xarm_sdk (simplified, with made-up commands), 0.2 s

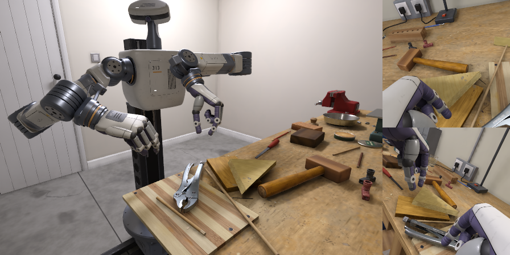R 532 -311 96, 5 45 -89, 76 56 32, 10, tips 15 29 125, 15 64 126, 6 43 75, -10 40 66, -21 39 59. L 567 -147 122, 14 -32 -94, -86 -50 4, 10, tips 15 -29 124, 15 -64 126, 6 -44 75, -10 -40 66, -21 -39 60. Base. Camera 995 -544 308, -74 60 -29, 63 78 -2
right.set_servo_cartesian([531.5, -311.2, 95.8, 160.1, -18.2, 133.0])
right.set_gripper_position(87)
right.move_thumb(15.1, 29.0, 124.6)
right.move_index(15.0, 64.2, 125.7)
right.move_middle(6.3, 43.4, 74.6)
right.move_ring(-9.6, 40.1, 65.7)
right.move_little(-20.9, 39.2, 59.4)
left.set_servo_cartesian([566.9, -147.2, 121.5, 177.4, -20.5, -59.0])
left.set_gripper_position(87)
left.move_thumb(14.8, -28.9, 124.4)
left.move_index(15.4, -63.8, 125.6)
left.move_middle(6.3, -43.5, 74.5)
left.move_ring(-9.7, -40.1, 66.4)
left.move_little(-21.4, -39.4, 59.7)
base.move(0.0, 0.0, 0.0)

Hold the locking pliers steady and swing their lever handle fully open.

right.set_servo_cartesian([559.5, -284.7, 87.8, 166.8, -18.6, 134.4])
right.set_gripper_position(86)
right.move_thumb(15.3, 29.3, 124.8)
right.move_index(15.2, 64.6, 125.8)
right.move_middle(6.2, 43.2, 74.6)
right.move_ring(-9.7, 40.2, 65.9)
right.move_little(-20.6, 39.2, 59.3)
left.set_servo_cartesian([572.5, -158.9, 100.4, 176.2, -22.7, -55.0])
left.set_gripper_position(88)
left.move_thumb(14.7, -29.1, 124.4)
left.move_index(15.2, -64.3, 125.6)
left.move_middle(6.2, -43.5, 74.9)
left.move_ring(-9.8, -40.5, 66.6)
left.move_little(-20.9, -39.4, 59.0)
base.move(0.0, 0.2, 0.0)
